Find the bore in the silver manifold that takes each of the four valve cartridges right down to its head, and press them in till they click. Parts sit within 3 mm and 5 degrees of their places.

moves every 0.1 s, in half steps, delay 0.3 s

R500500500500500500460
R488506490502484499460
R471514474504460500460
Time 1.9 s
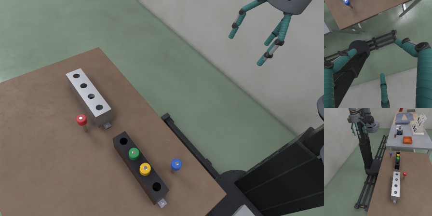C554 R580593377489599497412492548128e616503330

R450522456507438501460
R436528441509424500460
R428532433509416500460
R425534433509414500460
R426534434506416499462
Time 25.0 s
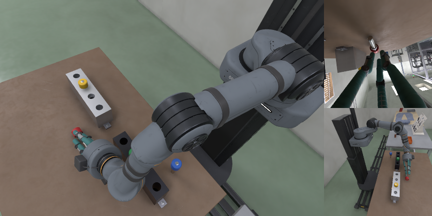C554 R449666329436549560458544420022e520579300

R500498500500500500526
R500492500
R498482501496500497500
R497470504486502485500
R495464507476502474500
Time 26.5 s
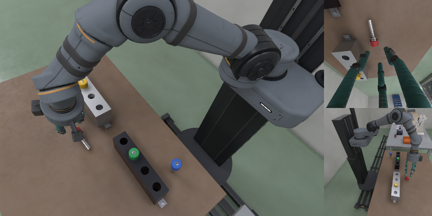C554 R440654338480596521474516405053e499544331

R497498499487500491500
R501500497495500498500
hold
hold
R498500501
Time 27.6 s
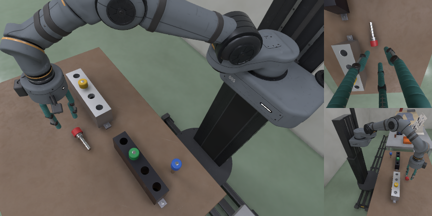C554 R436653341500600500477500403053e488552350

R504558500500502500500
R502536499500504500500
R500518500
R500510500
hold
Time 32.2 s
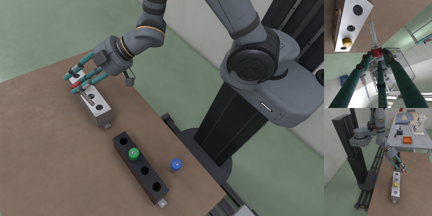C554 R447628360421560485533520408039e515526367

R516506532508470541500
R515512524506474538500
R510518515505480531500
R505520506505488518500
R503516501504494507500
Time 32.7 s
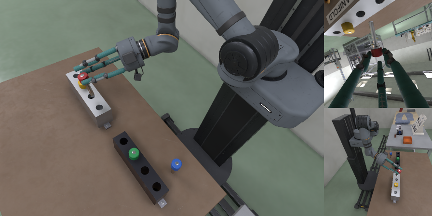C554 R452628369411528464545541421039e516548398

R500508500502498504500
hold
hold
R500500500
hold
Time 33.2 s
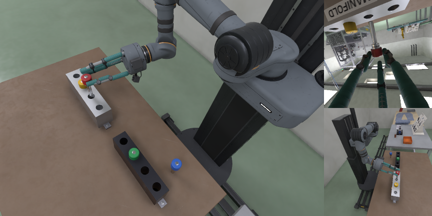C554 R453632370412514454546551427039e516563408

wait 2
R501512502
R501524502
R501528502
R500526500
R500522500
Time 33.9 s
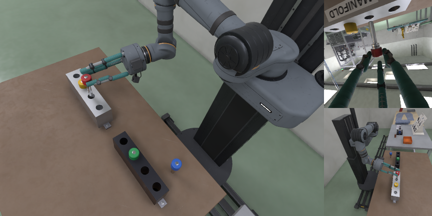C554 R453633371412514455546551427039e516564409

R500518500
hold
hold
hold
R502520499
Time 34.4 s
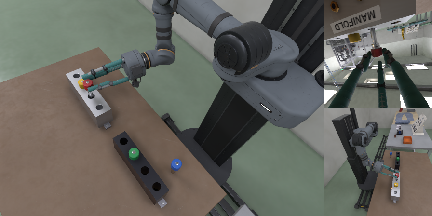C554 R453640371412514454546551427039e515571410

R502540499
R500546500
R500542500
R500532500
R500524500
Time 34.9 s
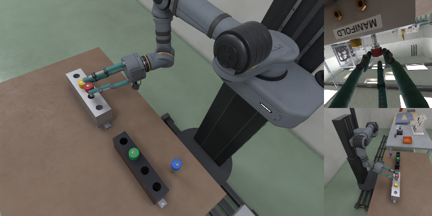C554 R453644371412514454546551427039e515576410

R500522500
R500520500
R500516500
hold
hold
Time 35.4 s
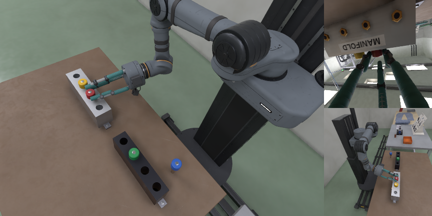C554 R453653371412513454545551427039e515584410

R500508500
R500502500
R500498500
hold
R501496502
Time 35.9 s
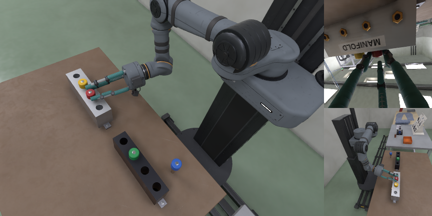C554 R453653371412512454545551427039e515585411

hold
hold
R501496502498500501515
R501496502498500501508
hold
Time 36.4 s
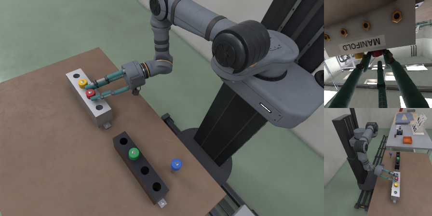C554 R453653371412514454546551427039e515584411

hold
R499502498
hold
hold
hold
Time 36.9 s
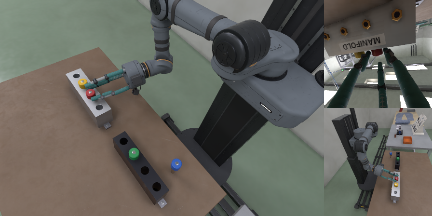C554 R453652371412514454546551427047e515583411

R499474498500500500504
R500448496503502496500
R503442489509510487500
R507446478514518475500
R517460462518524464500
R528478450519526454500
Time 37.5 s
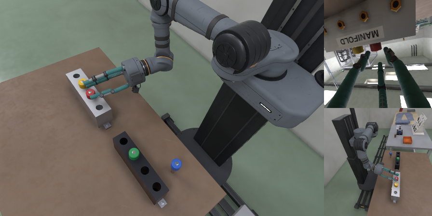C554 R453647371412515455546551427051e515577410

R535492442517522451500e524364335
R538498438516518452500e547382328
R543498435514512452500
R547500433512506449500
R549502432512496449500
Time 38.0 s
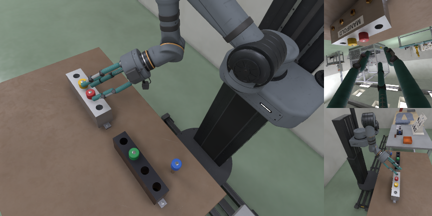C554 R459638360417552478549546426051e517541380

R550500432513488451500
R542498447510486461500
R531498464507488474500
R524502472505490479500
R522502473504490482500
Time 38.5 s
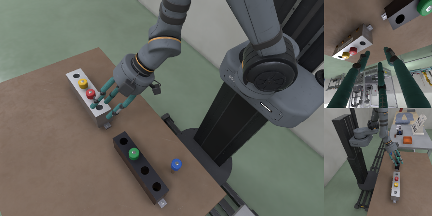C554 R472637342448585488565530431051e527518348

R524500472504490482500
R520500474505490484500
R512502480503490487500
R513502486502492490500
R506502495504492494500e487498522
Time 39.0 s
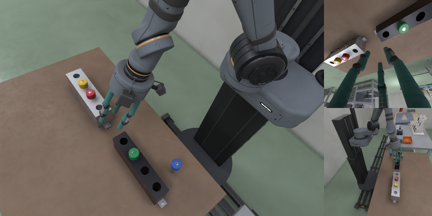C554 R480637333468594490577520439051e526513343

R504500494504492495500e489504526
R513502486503492492500
R522504482501492488500
R521504480501492488500
R520502481500492491500
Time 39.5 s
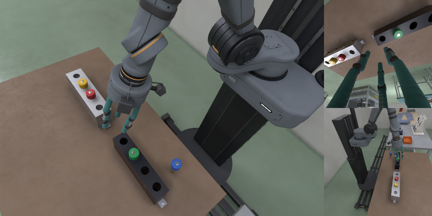C554 R483636330476597493582517446051e523511346

R516502483500492491500
R512500485502492490500
R515502481503490489500
R535510459507484483500
R551520442511480478500
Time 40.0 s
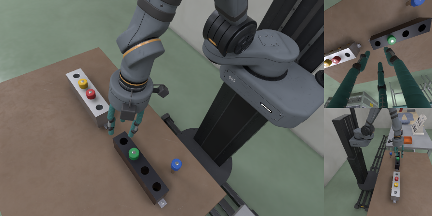C554 R488636325485599494587510452051e523513347

R539530453509484487500
R518534477
R505522497499500498500
hold
hold
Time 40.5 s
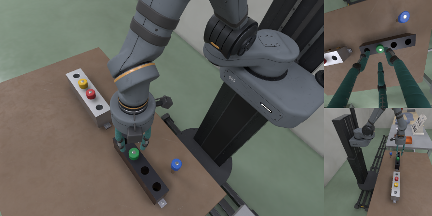C554 R497641315499600501594501465051e521517337

hold
hold
R500500500
hold
hold
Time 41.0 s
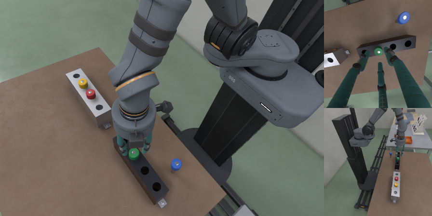C554 R498643315500600500594500465051e519519335

R498538496500500500495
R498572496
R498564496
R499536498498500501478
R503516501
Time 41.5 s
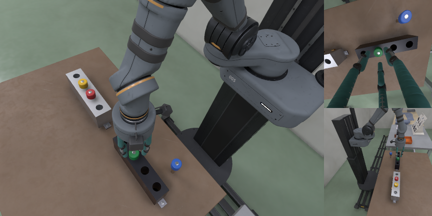C554 R498649314500600500594500465047e518521333

R502506504
hold
hold
R500476500
R500444500
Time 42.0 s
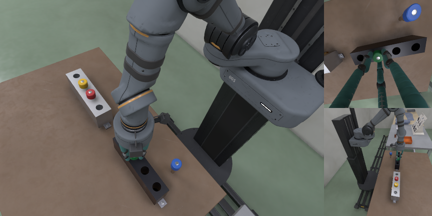C554 R498656314500600500594500465033e513528329

R500416500
R497400504
R481408523502500499500
R462430549
R446462570
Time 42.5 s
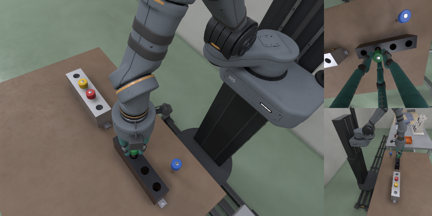C554 R497643314500600499594500465032e518520334

R435488583
R430500587
R433500588
R433498588
R432500586
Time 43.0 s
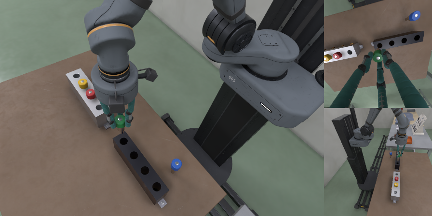C554 R484630330501600500594499465032e520513350

R436514582
R442528575
R462536549
R484536522
R496522502
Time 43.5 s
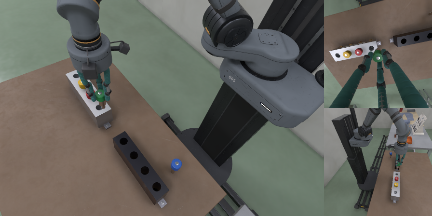C554 R466632354501600500594499465032e509519364

hold
hold
hold
hold
hold
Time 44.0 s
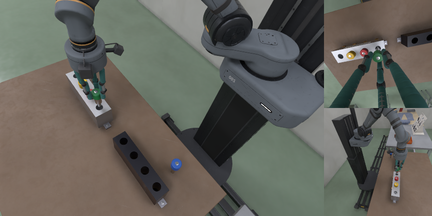C554 R462638358500600500594500465032e503524367

hold
R500520500
R497538499
R497534499
R499520498
R502516499
